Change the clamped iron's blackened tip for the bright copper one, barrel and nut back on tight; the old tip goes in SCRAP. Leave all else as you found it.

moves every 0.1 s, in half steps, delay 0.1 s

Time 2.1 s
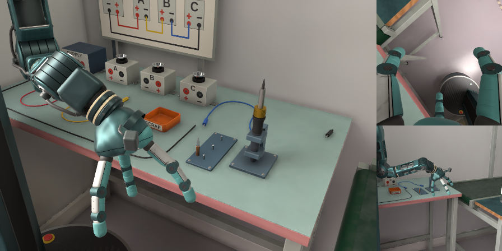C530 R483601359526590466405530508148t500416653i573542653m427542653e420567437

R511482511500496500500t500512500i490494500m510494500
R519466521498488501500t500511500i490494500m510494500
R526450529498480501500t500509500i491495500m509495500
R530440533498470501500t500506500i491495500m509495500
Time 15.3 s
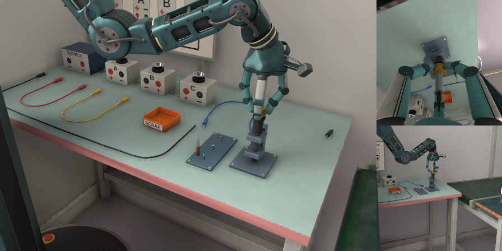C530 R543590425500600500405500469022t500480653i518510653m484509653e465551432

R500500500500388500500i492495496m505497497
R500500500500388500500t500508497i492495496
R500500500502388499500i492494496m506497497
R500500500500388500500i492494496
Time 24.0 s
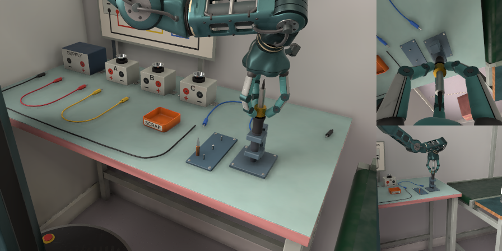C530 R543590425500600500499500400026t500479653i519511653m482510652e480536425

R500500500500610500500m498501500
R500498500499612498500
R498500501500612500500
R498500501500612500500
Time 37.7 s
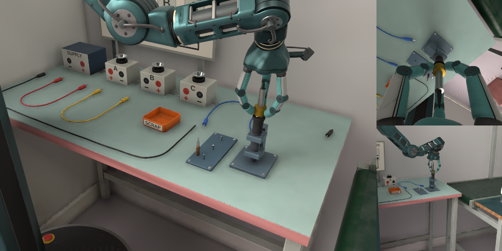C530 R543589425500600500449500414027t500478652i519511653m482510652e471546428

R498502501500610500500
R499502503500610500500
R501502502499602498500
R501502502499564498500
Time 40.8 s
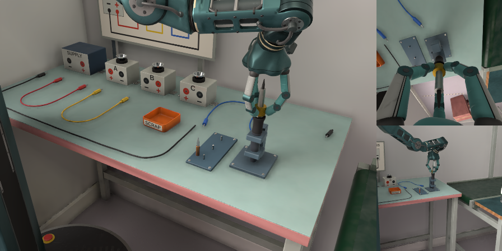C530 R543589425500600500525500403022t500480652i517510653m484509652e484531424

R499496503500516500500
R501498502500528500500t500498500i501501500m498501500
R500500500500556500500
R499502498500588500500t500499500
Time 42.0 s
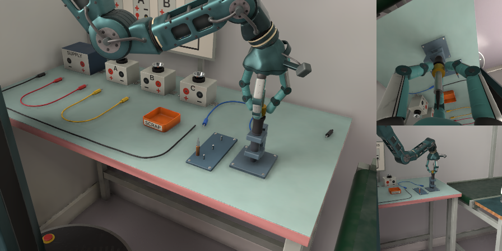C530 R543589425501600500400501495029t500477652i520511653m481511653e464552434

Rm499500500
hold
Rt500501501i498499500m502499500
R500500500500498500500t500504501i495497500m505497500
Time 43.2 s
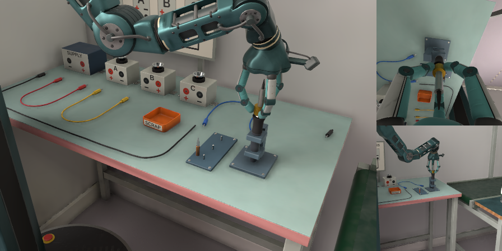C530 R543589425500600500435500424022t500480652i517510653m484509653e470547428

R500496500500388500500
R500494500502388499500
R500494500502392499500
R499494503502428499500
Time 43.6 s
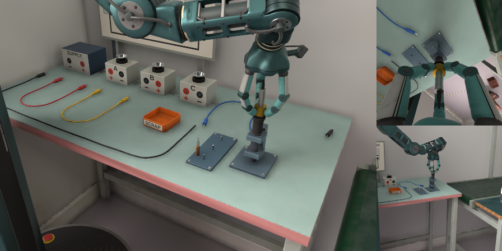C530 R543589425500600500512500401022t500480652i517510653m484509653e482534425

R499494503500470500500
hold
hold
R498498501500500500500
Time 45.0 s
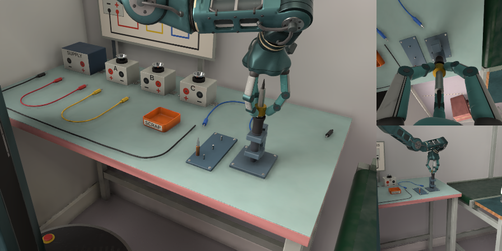C530 R543589425500600500525500403022t500481652i517510653m484509653e484531424

R500494500499518498500t500499500i501500500m499500500
R500496500499532498500t500498500i501501500m499501500
R498500501500562500500t500498499i502501499m498501499
R500502500500592500500t500498499i502501499
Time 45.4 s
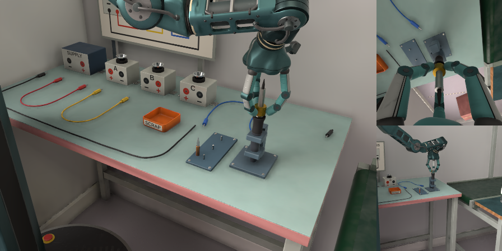C530 R544589425500600500511500401025t500479653i518511654m482510653e482534425

R500504500500608500500t500499500i503502500m497501500
R498502501500612500500i502501500m498501500
R496502501500612500500
R499502503502610499500
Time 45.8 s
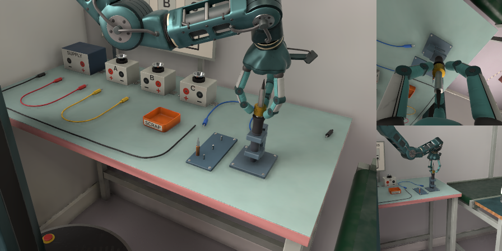C530 R544589424500600500441500420030t500477652i521512653m480511653e471546428

R499502503502610499500i499500500
R501502502500602500500
R501502502500564500500
R501500502500524500500
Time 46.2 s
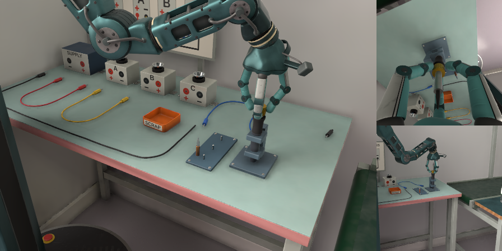C530 R544589425500600501400500493030t500477652i520512653m480512653e464552434

hold
hold
R500500500500496500500t500502500i497498500m503499500
R500500500500492500500t500505500i495497500m504497500
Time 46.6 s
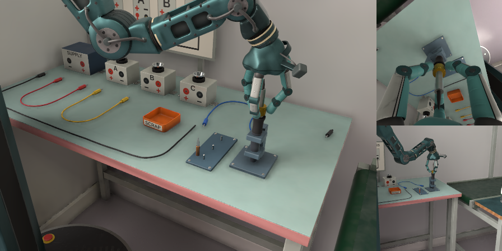C530 R544589425500600501400500498030t500477652i520512653m480512653e464552435

R499500498500484500500i495497500
R500500500500470500500t500502500i495497499m505497500
R498500501498438501500t500502499i496498498m503498499
R497500499500406500500t500505498i492496496m507496497
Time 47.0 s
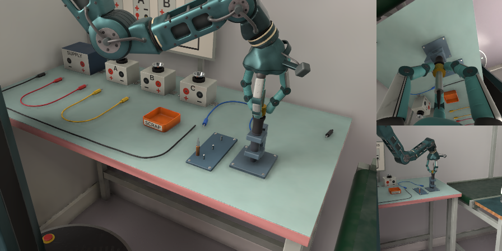C530 R543589425500600500402500479023t500480653i517510654m483510653e465551433

R500500500500392500500t500507497i492495496m507496496
R502498499500390500500m505497497
R500496500500390500500
R500496500500390500500
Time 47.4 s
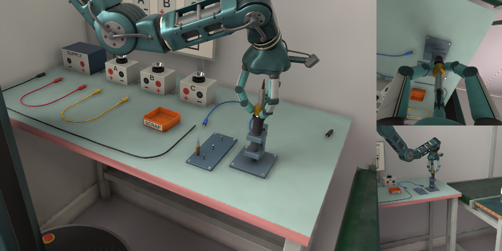C530 R543589425500600500446500416022t500480653i517510653m484509652e473544427

R500494500500392500500
R500494500502398499500
R499494503502436499500
R499494503
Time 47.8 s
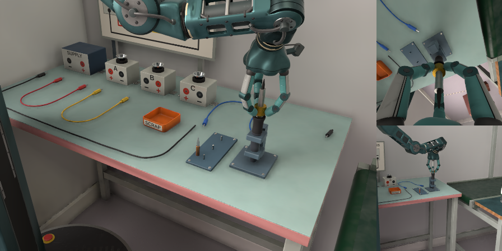C530 R544589425500600500519500402022t500480653i517510653m484509652e483532424

R498494501500496500500
hold
Ri493494496m506496497
R498498501
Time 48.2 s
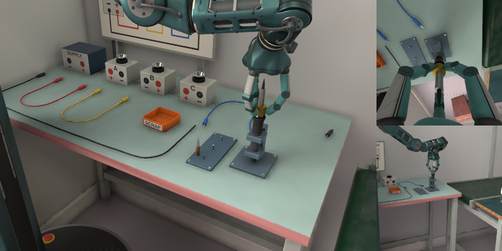C530 R543589425500600501523501403022t500481652i517510653m484509652e483531424

Ri493494496m506496497
R498498501i493494496m506496497
Ri493494496m505496497
Ri493494496m505496497
Ri493494496m505496497
R498498501i493494496m505496497
Ri493494496
Ri493494497m505496498
R498498501500502500500t500503499i497497498m502498499
R498496501500506500500t500499500i501500500m499500500
R500496500500514500500
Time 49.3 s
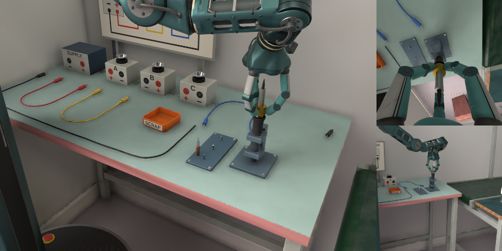C530 R543589425500600501522501402022t500480653i517510653m483510652e483532424

R500498500500522500500t500498500i501501500m499501500
R500500500500548500500t500498500i501501500m498501500
R500502500500582500500t500498500i502501500
R500502500500602500500
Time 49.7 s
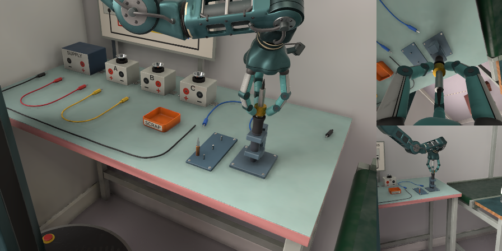C530 R544589425500600500484500401027t500478653i519511653m481511652e478539425

R498500501500610500500i501501499
R498500501500610500500
R498502501500608500500m499500500
R499504503500608500500
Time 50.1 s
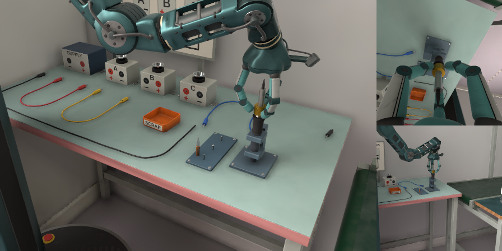C530 R543589424500600500423500436029t500477653i520512652m481511652e469547428

R499504503500608500500
R501500502500582500500
R501500502500538500500
R500500500500508500500
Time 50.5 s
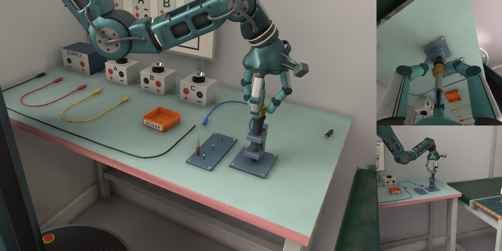C530 R544589425500600500400500497029t500477653i520512652m480511652e464552434

hold
R500500500t500501500
R498500501500498500500t500506500i496498500m504498500
R498500501500496500500
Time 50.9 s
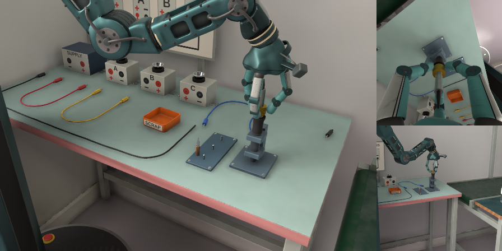C530 R543589425500600500400500497028t500479653i520511652m481511652e464552434

R500500500500488500500t500506500i496498500m504498500
R500502500500476500500t500500499i496497500m501500500
R498502501500450500500t500504498i496498498m504498498
R498500501501418502500t500508497i493496496m508495496
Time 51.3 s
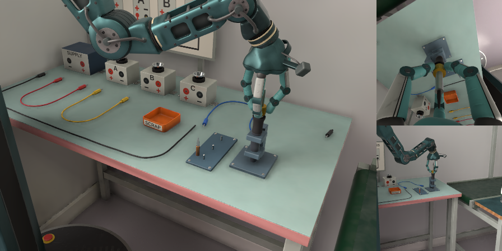C530 R544589425501600500401501483024t500480653i517510653m482510653e464552434

R500498500500398500500t500509497
R500498500500390500500t500508497i495497497m505497497
R500496500500390500500i494496497m506496497
R500496500500392500500
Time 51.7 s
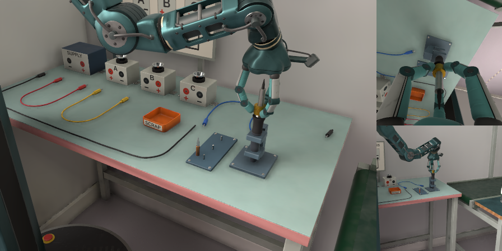C530 R543589425500600500448500415021t500481653i517510652m484509652e472545427

R500496500500390500500
R500496500500390500500
R500494500502420499500
R500496500502464499500
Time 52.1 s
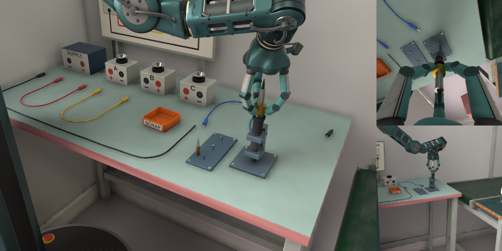C530 R543588425500600500519500402021t500481653i517510652m484509652e483532425

hold
hold
hold
hold
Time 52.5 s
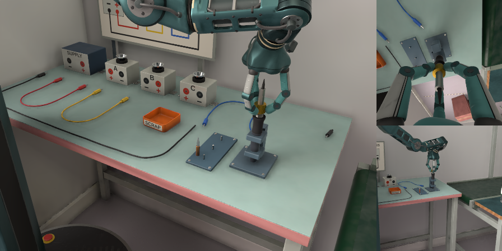C530 R543588425501600501523500403021t500481653i517510652m484509652e483531424

R502500499
R502500499
R502500499
hold
hold
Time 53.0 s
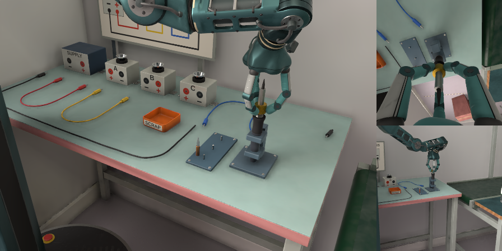C530 R544588425500600501522500403021t500481653i517510652m484509652e484531424

R500502500t500505498i496497498m504497498
Rt500502500i499499500m501499500
R500504500t500499500i501500500m499500500
R500502500500502500500t500499500i501501500m499501500
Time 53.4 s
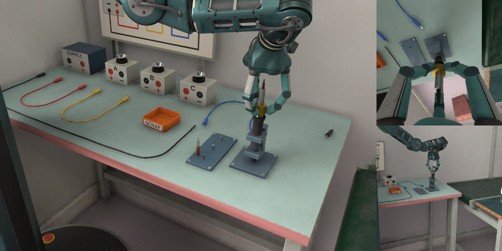C530 R544589425500600500522500402023t500480654i517510652m483510652e484531424

R500500500500514500500t500498499i502501499m499501499
R500498500500528500500t500498500i502501500m498501500
R500498500500554500500t500497500i503502500m497502500
R500498500500576500500t500497499i502501500m498501500
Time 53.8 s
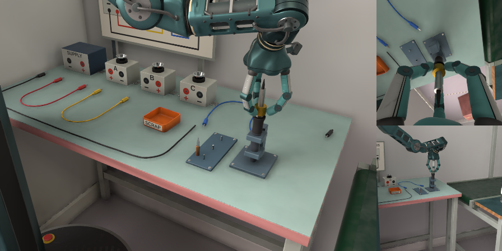C530 R544589425500600500500500400028t500477653i519511652m481511652e480535425

R498498501500586500500t500498499i501501500
R498496501500586500500
R498490501500568500500
R500482500502550499500
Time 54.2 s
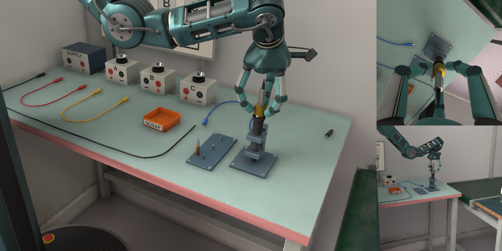C530 R544588425500600500448500415031t500475652i520512652m480512652e473543427

R500476500500540500500
R498476501500538500500m499500500
R501476502500538500500
R500482500500536500500
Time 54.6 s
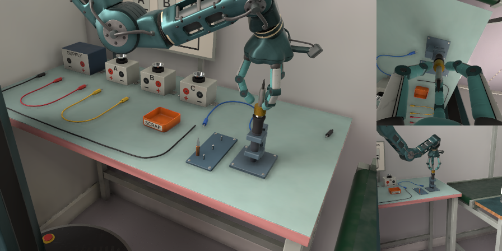C530 R544582425501600501422501437031t500475652i520512652m479512652e470547429

R500490500500522500500
hold
R500500500
hold
Rt500503500i499499500m502499500
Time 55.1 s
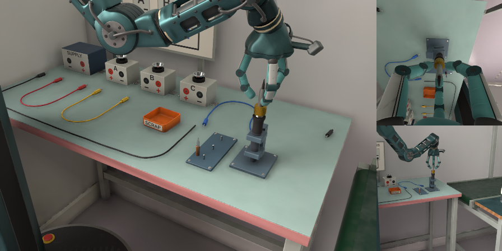C530 R544581425501600501416501445031t500475652i520512652m479512652e469548429

Rt500505500i497498500m503498500
hold
Rt500505500i497498500m504498500
Rt500505500i497498500m504498500
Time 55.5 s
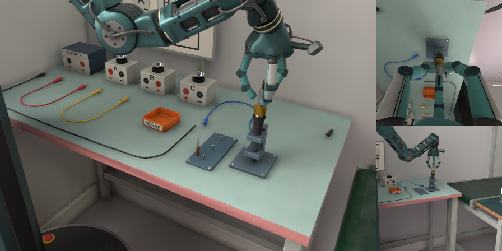C530 R544581425501600501416501445024t500480652i518510652m482511652e469548429

Rt500505500i497498500
Rt500505500i497498500m504498500
Rt500505500i497498500m504498500
Rt500505500i497498500m504498500
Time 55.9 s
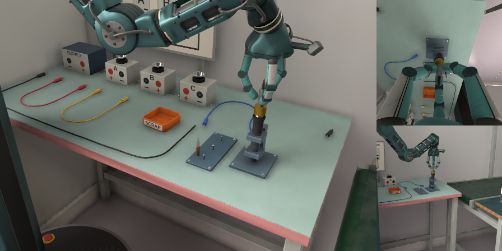C530 R544581425501600501416501445013t500487653i514508652m486508652e469548429

Rt500500499i497498500m504498500
Rt500499500i497498501m499500500
Rt500502499i499500500m501499499
Rt500507498i496498497m505497497
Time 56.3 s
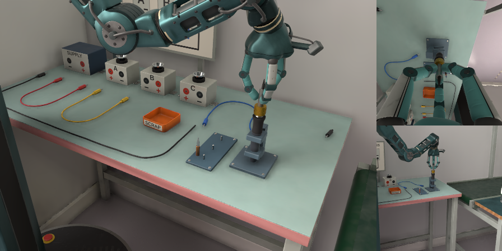C530 R544581425501600501416501445012t500487653i512507653m487508653e469548429

Rt500509496i493496495m509495495
hold
R498494501t500506497
R497488499
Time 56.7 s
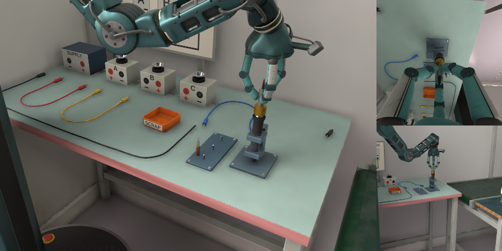C530 R544581425501600501416501445009t500489652i511507652m488507652e469548429

R497486499
R498488501
R498492501t500508497i493496497m509495496
Rt500509496i492496496m510495495
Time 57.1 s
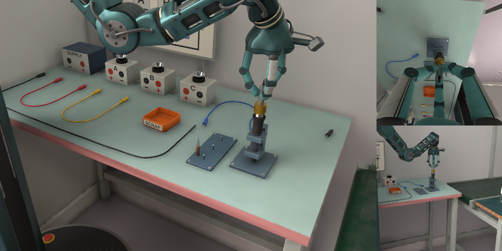C530 R544579425501600501416501445009t500488652i511507652m488507652e469547429

Rt500507497i494497497m508496496
Rt500508496i492496496m509496496
R497498499500498500500t500509495i491495495m511495494
R497498499500488500500i490495495m511494494
